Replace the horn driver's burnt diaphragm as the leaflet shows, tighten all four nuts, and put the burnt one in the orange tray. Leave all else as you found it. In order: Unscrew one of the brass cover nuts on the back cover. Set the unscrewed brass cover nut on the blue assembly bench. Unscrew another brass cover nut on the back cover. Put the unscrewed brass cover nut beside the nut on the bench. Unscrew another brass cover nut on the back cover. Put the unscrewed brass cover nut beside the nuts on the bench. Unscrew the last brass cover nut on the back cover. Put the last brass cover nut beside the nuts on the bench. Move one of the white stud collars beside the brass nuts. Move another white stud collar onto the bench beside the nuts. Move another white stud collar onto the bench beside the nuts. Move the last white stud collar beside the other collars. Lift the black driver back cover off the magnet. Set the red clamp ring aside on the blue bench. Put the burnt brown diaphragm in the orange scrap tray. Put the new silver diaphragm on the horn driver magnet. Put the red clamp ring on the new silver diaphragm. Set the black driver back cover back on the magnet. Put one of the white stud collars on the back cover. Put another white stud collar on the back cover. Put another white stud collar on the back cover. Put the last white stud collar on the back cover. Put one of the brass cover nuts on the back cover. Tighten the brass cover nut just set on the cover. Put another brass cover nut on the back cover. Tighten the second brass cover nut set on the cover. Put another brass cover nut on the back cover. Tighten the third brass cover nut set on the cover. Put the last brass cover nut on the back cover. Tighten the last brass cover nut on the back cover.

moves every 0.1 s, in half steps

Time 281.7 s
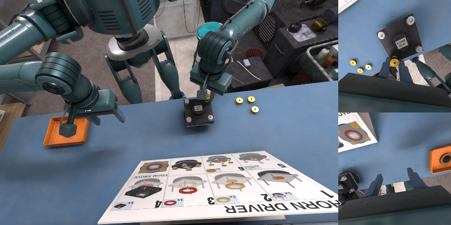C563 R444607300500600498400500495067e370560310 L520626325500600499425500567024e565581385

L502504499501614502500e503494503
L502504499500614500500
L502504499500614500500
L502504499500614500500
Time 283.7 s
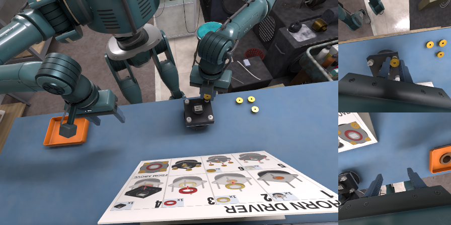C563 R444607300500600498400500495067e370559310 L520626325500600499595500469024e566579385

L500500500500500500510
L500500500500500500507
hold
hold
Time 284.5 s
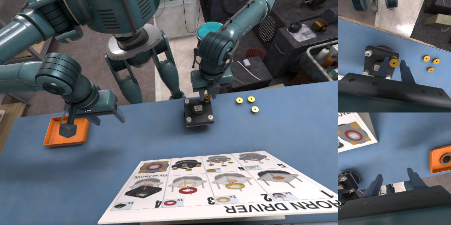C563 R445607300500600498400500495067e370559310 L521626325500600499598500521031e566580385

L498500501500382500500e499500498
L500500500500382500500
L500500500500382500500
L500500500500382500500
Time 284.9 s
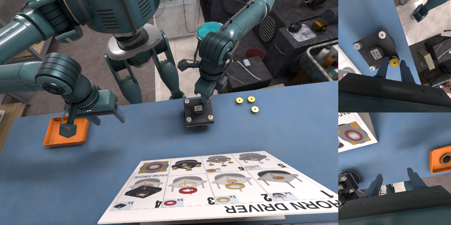C563 R445607300500600498400500495067e370559310 L521626325500600499546501589031e566580385

L500500500502382499500
L500500500502380499500e500502500
L500498500500382500500
L500498500500382500500
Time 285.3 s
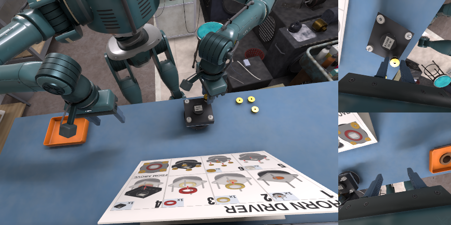C563 R444607300500600498400500495067e370559310 L521626325500600500460500592031e565581385

L500500500500382500500
L499502498500382500500e499502498
L499500498500380500500
L500498500500380500500
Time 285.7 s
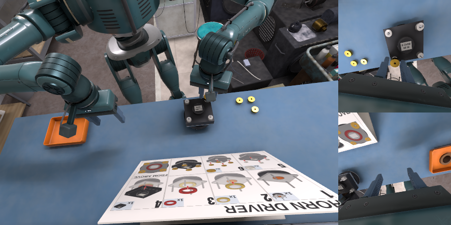C563 R444607300500600498400500495067e370559310 L521626325500600499407500537031e565583385

L498500501502382499500
L498500501502382499500
L500500500500382500500e499500498
L500500500499382498500
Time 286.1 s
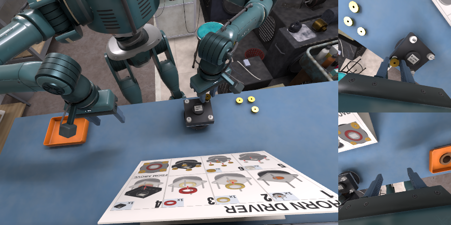C563 R444607300500600498400500495067e370559310 L521626325500600500419500442031e565584385

L500500500499382498500
L500500500500382500500
L500500500500380500500
L500500500500382500500e498508501
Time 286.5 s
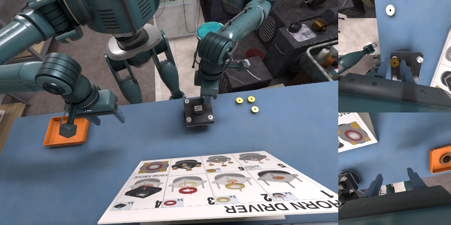C563 R445607300500600498400500495067e370559310 L521626325500600500493500400031e564586384

L500500500500392500500
L500500500500420500500
L500500500500450500484
L500500500500478500500
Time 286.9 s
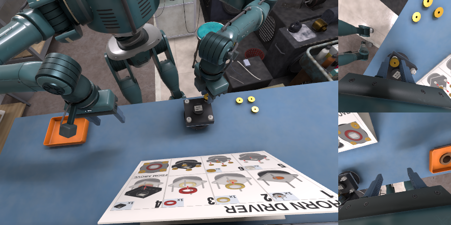C563 R445607300500600498400500495067e370559310 L521626325499600500544500410025e564587385

hold
hold
L500500500500518500500
L500500500500560500500
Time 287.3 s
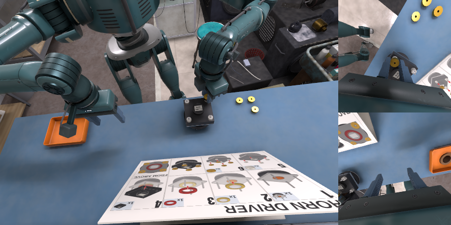C563 R445607300500600498400500495067e370559310 L521626325500600500534500406024e564587385

L500500500500598500500e504488502
L500500500500612500500
L500500500500612500500
L500500500498614501500
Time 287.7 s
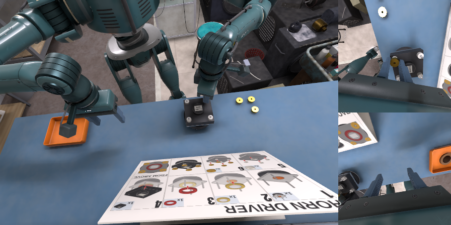C563 R444607300500600498400500495067e370559310 L521626325500600500455500411024e564586384

L500500500498614501500
L500500500500614500500e504490502
L500500500500614500500
L500500500501612502500
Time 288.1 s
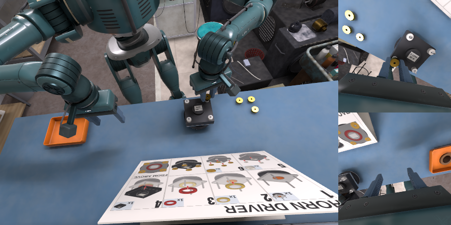C563 R444607300500600498400500495067e370559310 L521626325500600500403500475024e565584385

L500500500501612502500
L500500500500612500500e503488500
L500500500500614500500
L500500500501614502500
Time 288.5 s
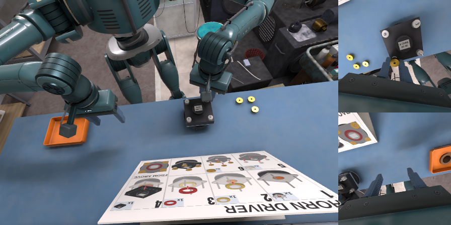C563 R444607300500600498400500495067e370560310 L520626325500600500417500556024e565582385

L500500500501614502500
L500500500501612502500
L500500500501614502500
L500500500501612502500e504492505
